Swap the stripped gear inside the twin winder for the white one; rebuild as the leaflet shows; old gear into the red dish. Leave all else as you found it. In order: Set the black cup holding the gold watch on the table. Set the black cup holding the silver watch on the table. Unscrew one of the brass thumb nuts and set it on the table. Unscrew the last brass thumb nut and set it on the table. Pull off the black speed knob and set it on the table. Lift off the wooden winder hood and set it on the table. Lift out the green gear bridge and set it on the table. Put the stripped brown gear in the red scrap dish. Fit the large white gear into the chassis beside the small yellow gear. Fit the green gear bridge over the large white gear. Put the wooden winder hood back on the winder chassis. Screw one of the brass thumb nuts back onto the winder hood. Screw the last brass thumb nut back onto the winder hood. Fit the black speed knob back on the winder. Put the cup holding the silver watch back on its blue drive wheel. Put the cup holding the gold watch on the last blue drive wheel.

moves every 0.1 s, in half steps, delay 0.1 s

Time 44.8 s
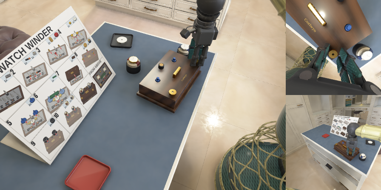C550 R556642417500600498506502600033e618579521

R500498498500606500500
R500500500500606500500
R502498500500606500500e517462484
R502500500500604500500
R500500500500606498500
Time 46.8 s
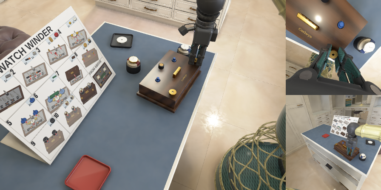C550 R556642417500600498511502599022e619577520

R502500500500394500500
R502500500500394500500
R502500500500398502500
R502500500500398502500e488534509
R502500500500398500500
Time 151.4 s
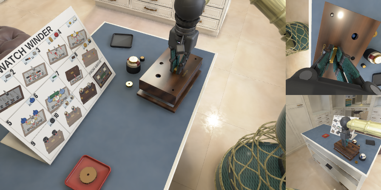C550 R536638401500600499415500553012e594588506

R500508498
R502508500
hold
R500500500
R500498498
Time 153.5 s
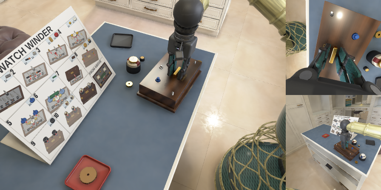C550 R536643401500600499415500553028e594590507

R494462499500500500512e501492496
R465460498e488492482
R429468495e474494467
R407478494e466498458
R401486497
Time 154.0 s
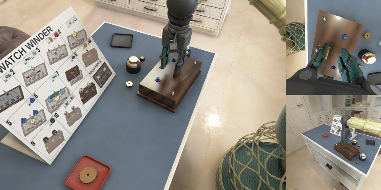C550 R528635401500600499415501553040e591588503

R399496497
R401508495
R405528496
R416546498
R440566499
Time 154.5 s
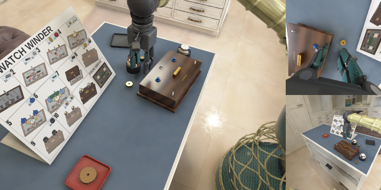C550 R501636400501600499415501553040e580590489

R465574498
R485560499
R498536500e496522509
R502518500
R500508500
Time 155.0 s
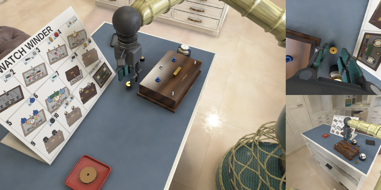C550 R492651400500600499415501553040e575598486

R500504500
hold
hold
hold
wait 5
R500512500500500500496
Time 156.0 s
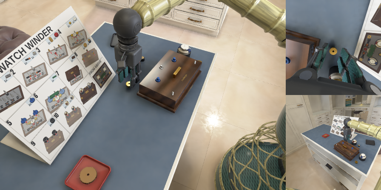C550 R492652400500600499415500553040e575599487

R500522500
R500526500
R500522500
R500512500
hold
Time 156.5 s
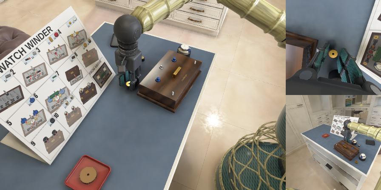C550 R492658400500600499415500553036e575601487

hold
R500500498500500500474
R500500498
hold
hold
hold
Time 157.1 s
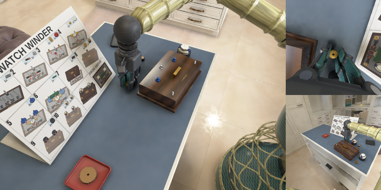C550 R491658400500600499415501553022e574601487

hold
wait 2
R502480500
R502458500
R511432494
R526418486
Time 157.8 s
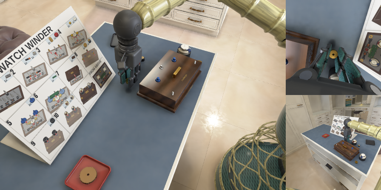C550 R492652400500600498415501553022e575599487

R548422475
R565440467
R575462461
R585476457e514482509
R588490454
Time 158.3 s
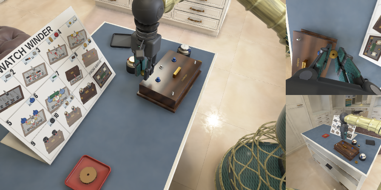C550 R508636392499600499415500553022e580588488

R588498454
R581504458
R570508464
R550512475
R527512484
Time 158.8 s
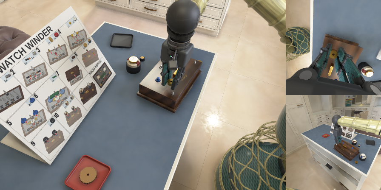C550 R530636381499600499415500553022e583584489

R513510493
R503508497
hold
R500502500
hold
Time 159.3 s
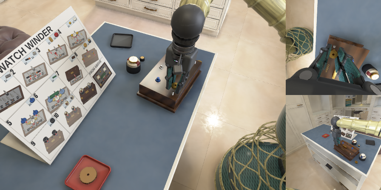C550 R532638379500600499415501553022e583584489

hold
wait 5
R496502491
R490502484
R490502484500498500500
R494502489
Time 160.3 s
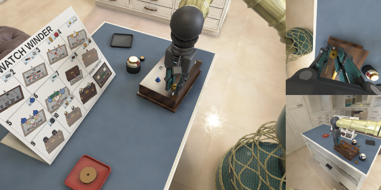C550 R531639378500600499415501553022e582584487

hold
R500500498
R500504498
R500508498
R500510500
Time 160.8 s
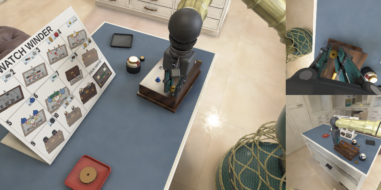C550 R530639376500600499415501552022e581585486

R502508500
R500508500
hold
hold
R500502500
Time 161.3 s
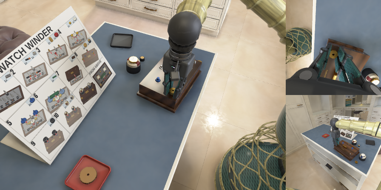C550 R530641376500600499415501552022e581585486

R500506500500508502500e498506500
R500506500500544500500
R500502500500582500500
R500502500500598500500
R500502500500602500500
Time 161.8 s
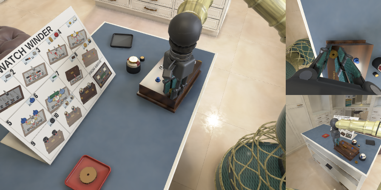C550 R530642376499600498444501583022e582583486

R500502500500602500500e516464488
R500502500500602498500
R500502500500602498500
R500502502500602500500
R500502502500602500500e519462484
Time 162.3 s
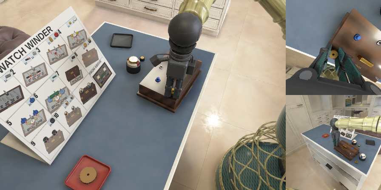C550 R530642376500600498538502592022e587572482

R500502502500602500500
R500502502500602500500
R500502502500602498500
R500502502500602498500
R500502502502594500500
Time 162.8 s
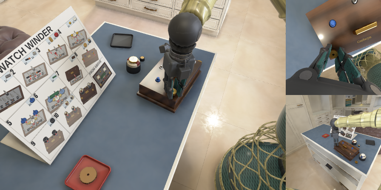C550 R530642376500600498598501520022e593560477

R500502502502558500500
R500502502502520500500
hold
hold
R500502502502498500511
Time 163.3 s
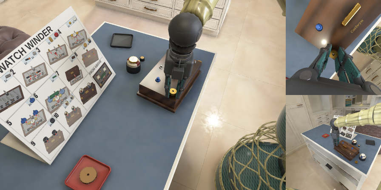C550 R530642376499600498599500484022e597554472

hold
hold
R500500500500500500500
R500498500500492500500e493510508
R500498498500454500500
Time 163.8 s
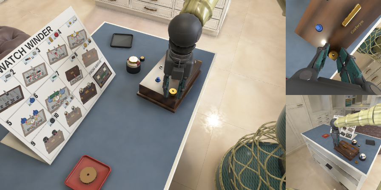C550 R530643376499600499599500485033e597554472

R500500498500412500500
R502500498500396500500
R502500498500392500500
R500500500500392502500
R500500500500392502500e475550524
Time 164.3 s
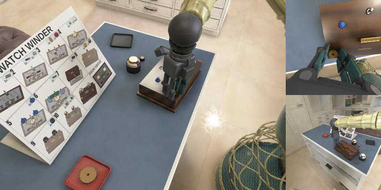C550 R530642376500600498576501565033e591564478

R500500500500394500500
R500502500502396500500
R500500500502396500500
R502500498500396500500e479544515
R500500500500396500500
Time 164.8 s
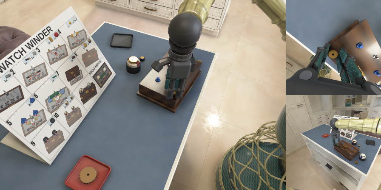C550 R530642376500600499484501599033e585576483

R500502500500398500500
R500500498500398500500
R500500500500398500500e483540506
R500500500500396500500
R500500500500396502500
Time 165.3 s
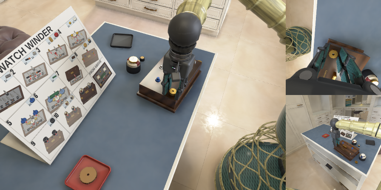C550 R530642376500600498409501541033e580587486

R500498498500398502500
R502500498502398500500e484536501
R500502500502398500500
R500502498500396500500
R500498498500396500500
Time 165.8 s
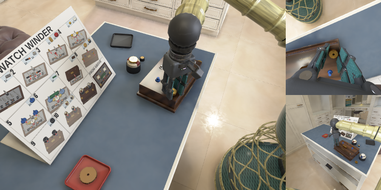C550 R530642376500600499416499446033e576596487

R500500498500396500500e487532499
R500500500500398500500
R502500500500396502500
R502498500500396502500e489528498
R502500498502396500500
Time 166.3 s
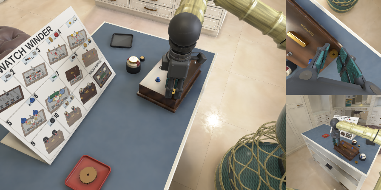C550 R530642376499600498500498400033e574604488

R500502498502398500500
R500500500500398502476e491526498
R500498500500428502500
R500500500500472500500
R500502500
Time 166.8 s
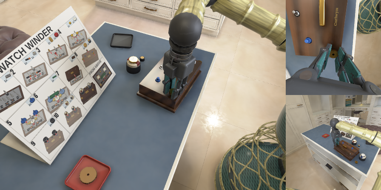C550 R530642376499600499572500431022e571611487

hold
R500502500500532500500
R500502500500574500500
R500502500500596498500e506480501
R500502500500602498500
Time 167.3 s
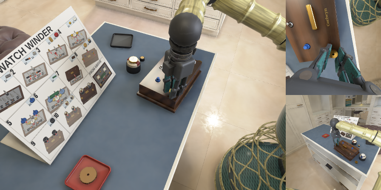C550 R530642376499600499544499410022e572608487

R500502500500602500500
R500502500500600500500e509476502
R500502500500600498500
R500502500500602500500
R500502500500602500500e510474500
